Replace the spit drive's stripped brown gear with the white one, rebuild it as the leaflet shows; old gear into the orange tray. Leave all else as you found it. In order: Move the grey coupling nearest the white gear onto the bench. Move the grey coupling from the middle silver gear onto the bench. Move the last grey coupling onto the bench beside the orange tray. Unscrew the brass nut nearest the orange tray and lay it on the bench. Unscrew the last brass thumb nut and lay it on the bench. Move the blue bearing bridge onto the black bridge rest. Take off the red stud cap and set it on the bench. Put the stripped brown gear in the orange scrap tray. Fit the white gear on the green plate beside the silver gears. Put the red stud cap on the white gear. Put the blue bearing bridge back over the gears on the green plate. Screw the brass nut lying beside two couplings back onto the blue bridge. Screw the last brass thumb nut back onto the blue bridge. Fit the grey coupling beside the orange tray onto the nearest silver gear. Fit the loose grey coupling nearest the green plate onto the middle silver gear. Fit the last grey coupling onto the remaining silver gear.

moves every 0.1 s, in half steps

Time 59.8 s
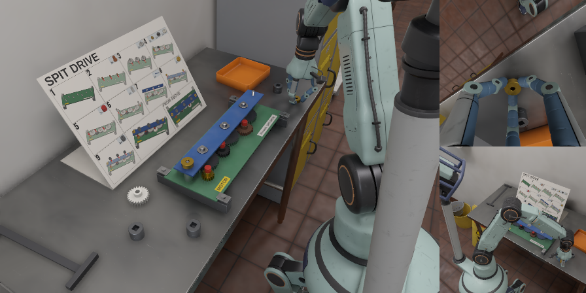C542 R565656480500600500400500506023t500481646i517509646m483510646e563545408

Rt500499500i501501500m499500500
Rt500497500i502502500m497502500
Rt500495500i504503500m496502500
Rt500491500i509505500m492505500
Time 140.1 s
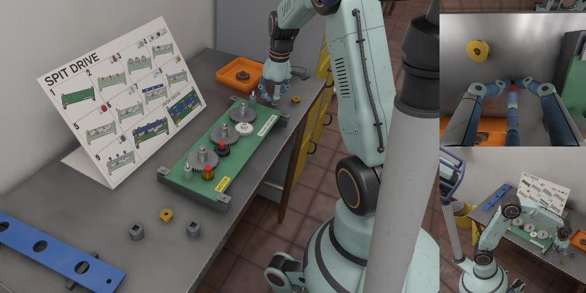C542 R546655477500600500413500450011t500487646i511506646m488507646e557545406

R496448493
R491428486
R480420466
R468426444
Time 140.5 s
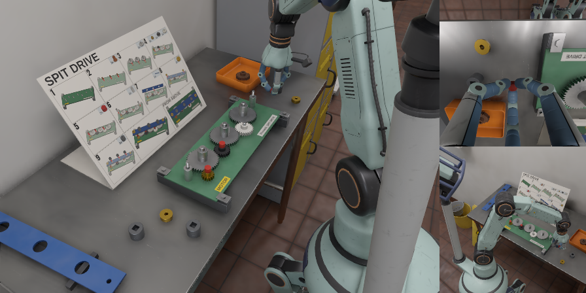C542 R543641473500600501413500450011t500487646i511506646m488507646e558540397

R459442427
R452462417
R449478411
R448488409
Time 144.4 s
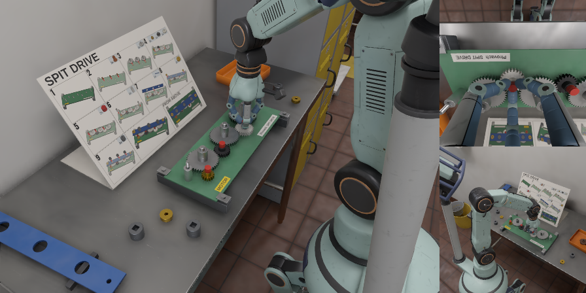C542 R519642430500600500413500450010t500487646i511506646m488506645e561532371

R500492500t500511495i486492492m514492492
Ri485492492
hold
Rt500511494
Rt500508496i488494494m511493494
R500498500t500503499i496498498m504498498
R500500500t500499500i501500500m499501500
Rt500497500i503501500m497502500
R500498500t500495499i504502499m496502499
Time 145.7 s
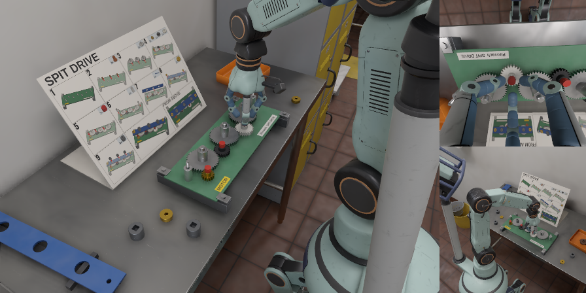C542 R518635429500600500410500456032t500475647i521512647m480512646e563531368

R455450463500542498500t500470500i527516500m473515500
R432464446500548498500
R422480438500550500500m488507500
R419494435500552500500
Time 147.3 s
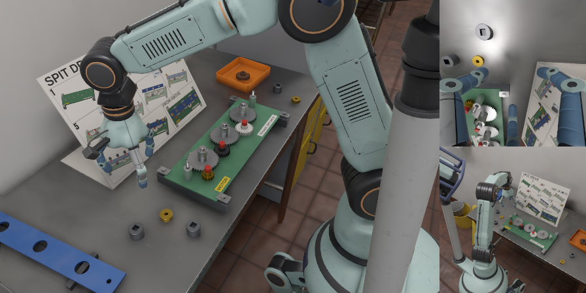C542 R452634376500600500452500588093t500446647i547527647m453527647e533542370

R417516433500552502500
R417518435500552500500
R417518435498552500500
R417518435500550502500
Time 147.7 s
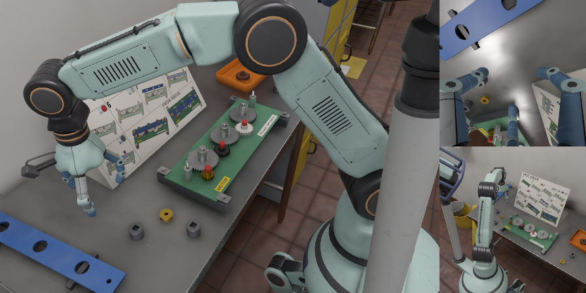C542 R434637361501600500490500600093t500446647i547527647m453527647e517553365

R419516435500550502500
R419518435500550502500
R427526441500548502500
R440532452500542502500
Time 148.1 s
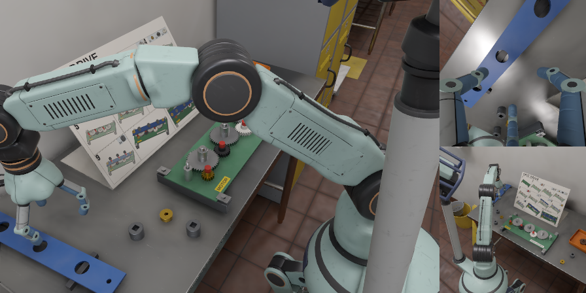C542 R417641347501600500527499596093t500446647i547527647m453527647e502570357

R462530470500530502500
R480526486500518502500
R493514496499508502500
hold
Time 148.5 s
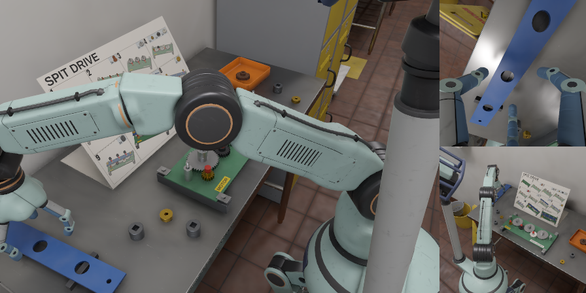C542 R411646343500600500542500591093t500446647i547527647m453527647e497578354

hold
hold
hold
R500508500
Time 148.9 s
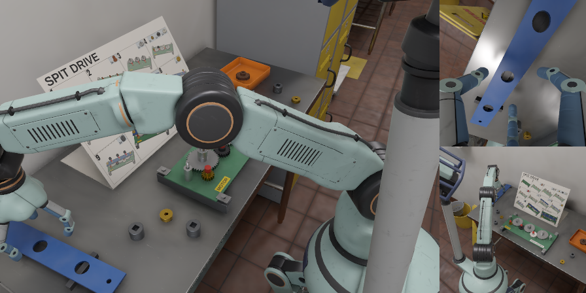C542 R411647343500600500542500591093t500446647i547527647m453527647e497578354

R500518500
R500524500
R500528500t500506500i495497500m505497500
R500526500t500512500i490494500m510494500
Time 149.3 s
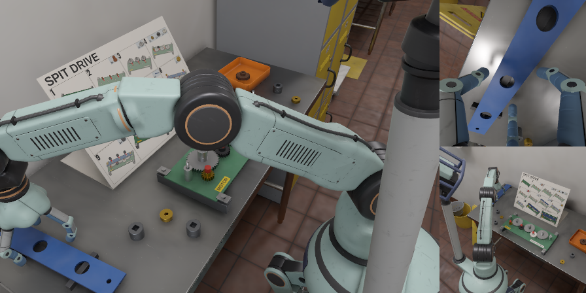C542 R411652343500600500542500591088t500449647i545526647m455526647e497579354

R500520500t500512500i490494500m510494500
R500510500t500510500i490495500m510495500
Rt500502499i497498499m503498499
Rt500505499i495496499m505496499
Rt500508498i494494498m506494498
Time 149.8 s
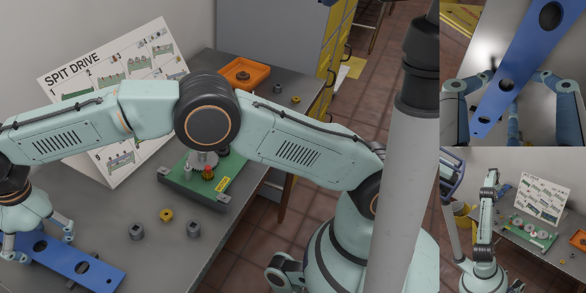C542 R411654343500600500542500591069t500456646i535522646m464522646e496579354

hold
Rt500512498i493493498m508492498
Ri494493499m506492499
hold
Rt500511499i496492499m504492499
R500494500
R500486500
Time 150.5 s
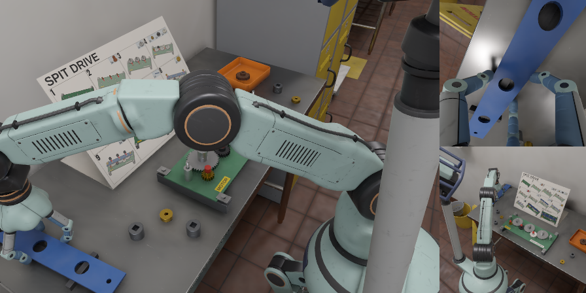C542 R411653343500600500542500591066t500456647i533521646m467521646e496579354

R500478500t500511498i497492499m503491499
R502474501
R512474509500494500500
R525472521500490500500i498492499m502492499
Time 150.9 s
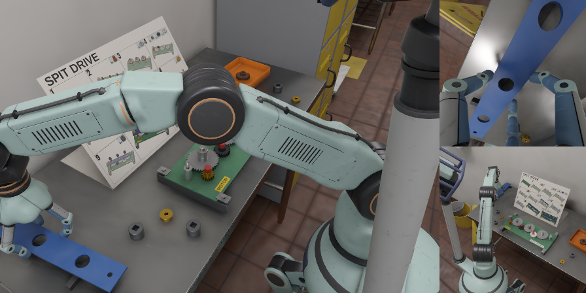C542 R413648344500600500540500592066t500455647i533520646m466520646e498576355

R538466532500484500500
R549462542500478500500
R559462550500474500500
R566460555500472498500
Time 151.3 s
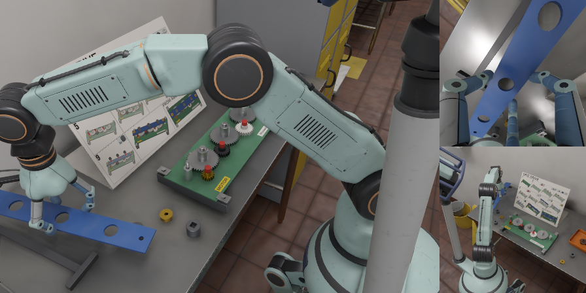C542 R424641354499600500523500597067t500455647i533520646m466520646e508562360

R569460558500470498500
R569464560500468500500
R569468560500468498500
R572470561500468498500
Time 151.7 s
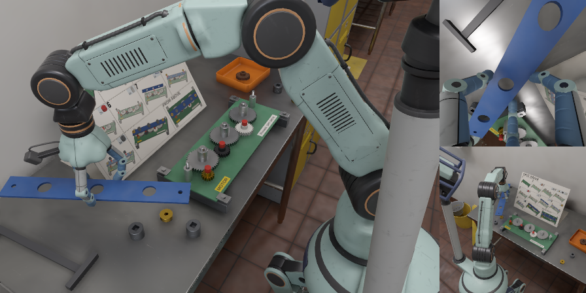C542 R440634367499600500500500600067t500455647i533520646m466520646e522549366

R572474561500468498500
R572478563500468498500
R570482564500468498500
R573486565500466498500
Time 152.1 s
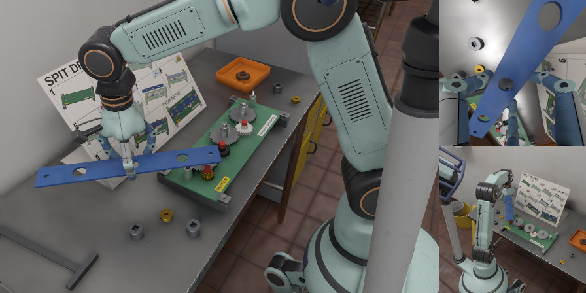C542 R456630381500600500475500597067t500455647i533520646m466520646e536541370

R573490565500466500500
R570494564500466500500
R571498566501466498500
R571500566501466498500
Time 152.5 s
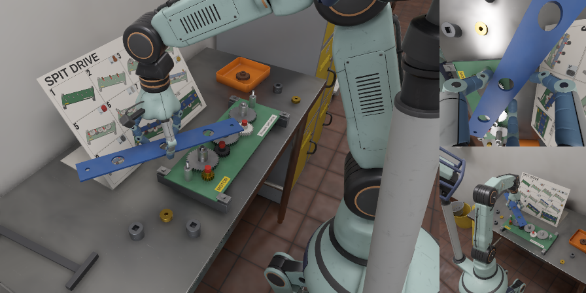C542 R471629395499600500451500587067t500455647i533520646m466520646e548536372

R573502565500466498500
R573502565500466498500
R571504566500464498500
R571506566502464500500
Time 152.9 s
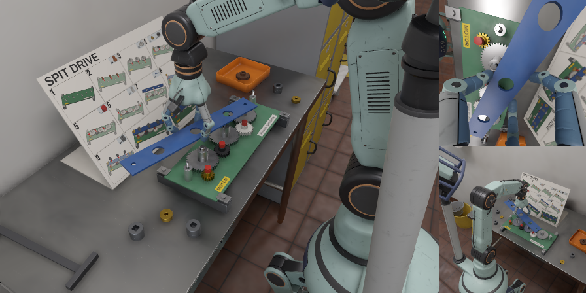C542 R487630410499600499429500571067t500455647i533520646m466520646e556533371

R568506562502468500500i499492499
R562504555500470498500
R552504547500474498500
R540504538501480498500
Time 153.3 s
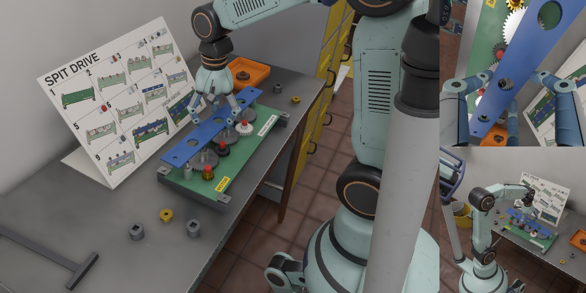C542 R500632421499600499416500554067t500455647i534520646m466520646e559532371

R526502525501488498500
R516502515502494500500
R508500506
hold
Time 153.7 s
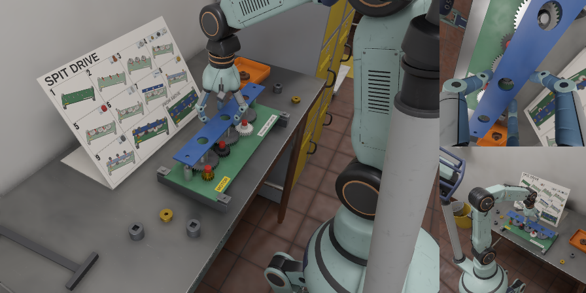C542 R503632424499600500414499550067t500455647i534520646m466520646e560532371

R500498500500500498500
hold
hold
R498502499502500500500
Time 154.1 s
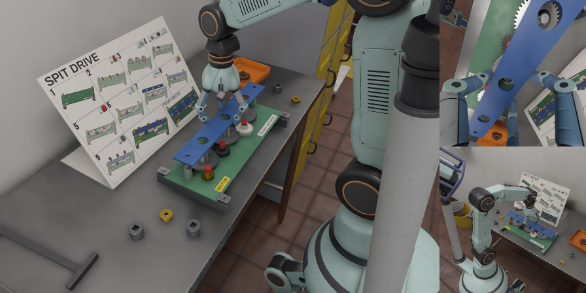C542 R503632424500600500413500550067t500455647i534520646m466520646e560532371

R498506499504500499500
R498508500
R500510500
R500510500
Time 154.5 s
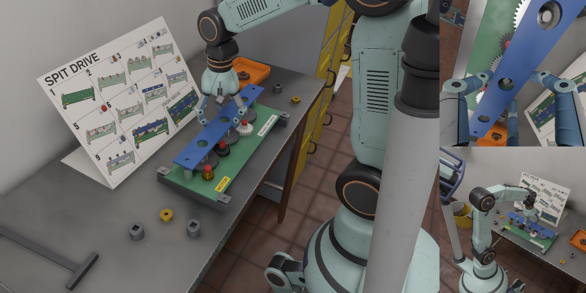C542 R502635424501600502414500550067t500455647i534520646m466520646e559532371

R500508500
R500504500
hold
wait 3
R500504500
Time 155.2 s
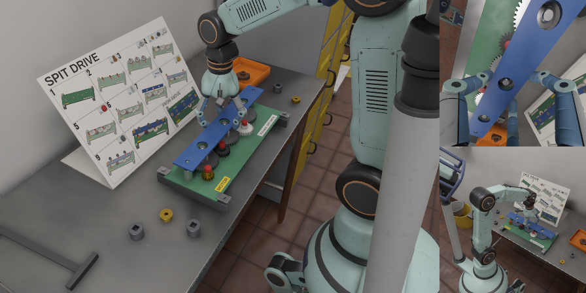C542 R502635424500600502413500550067t500455647i534519646m466520646e559532372

R500508500
R500512500
R500512500
R500512500
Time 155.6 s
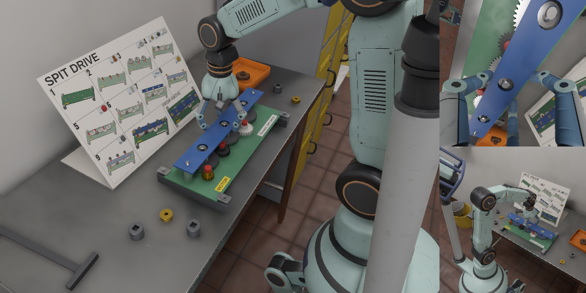C542 R502638424500600502414500550067t500455647i534519646m466520646e558533372

R502514500t500510498i499495499m502495499
Rt500503500i500498500m500498500
Rt500499500i501501500m499501500
R500498500t500496500i503502500m497502500
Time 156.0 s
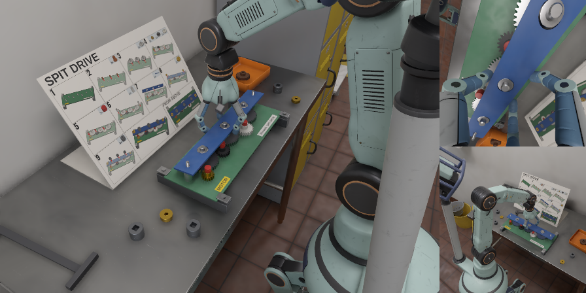C542 R502640424501600502414500550068t500454647i534520646m466521646e557533373

Rt500495500i505502500m495502500
Rt500491500i512506500m488506500
Rt500495500i509505500m490505500
Rt500499500m494503500
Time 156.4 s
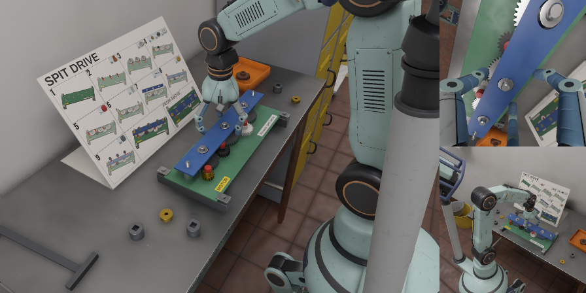C542 R502640424500600502414500550087t500446647i543525646m457525647e557533373

Rt500502500
hold
hold
R500486500
R497472497500492500500
